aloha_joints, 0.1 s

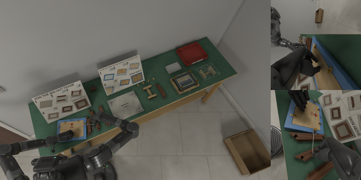R joints 38 68 -61 112 67 -54 -2, 369 -289 38, -16 -14 -98, 72 66 -21, 0, tips 15 43 125, 17 52 126, 6 45 63, -10 42 56, -22 42 51. L joints 84 23 -129 104 -20 -11 44, 386 -44 27, 58 -30 -76, 46 89 0, 6, tips 15 -32 124, 15 -61 125, 6 -44 75, -10 -40 66, -21 -39 59. Torso joints 391. Base. Camera -244 -359 1709, 41 -21 -89, -43 -90 1
[1.458, 0.404, -2.252, 1.823, -0.344, -0.190, 0.760, 0.06, 0.015, -0.032, 0.124, 0.015, -0.061, 0.125, 0.006, -0.044, 0.075, -0.010, -0.040, 0.066, -0.021, -0.039, 0.059, 0.665, 1.193, -1.059, 1.951, 1.174, -0.935, -0.026, 0.00, 0.015, 0.043, 0.125, 0.017, 0.052, 0.126, 0.006, 0.045, 0.063, -0.010, 0.042, 0.056, -0.022, 0.042, 0.051, 0.391, 0.000, 0.000, 0.000]

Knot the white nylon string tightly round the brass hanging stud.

[1.447, 0.395, -2.259, 1.805, -0.341, -0.188, 0.762, 0.10, 0.017, -0.031, 0.124, 0.015, -0.067, 0.126, 0.006, -0.044, 0.074, -0.010, -0.040, 0.065, -0.021, -0.039, 0.059, 0.659, 1.206, -1.058, 1.950, 1.185, -0.925, -0.040, 0.00, 0.016, 0.058, 0.121, 0.019, 0.037, 0.120, 0.006, 0.044, 0.063, -0.010, 0.043, 0.056, -0.021, 0.041, 0.051, 0.391, 0.000, 0.000, 0.000]
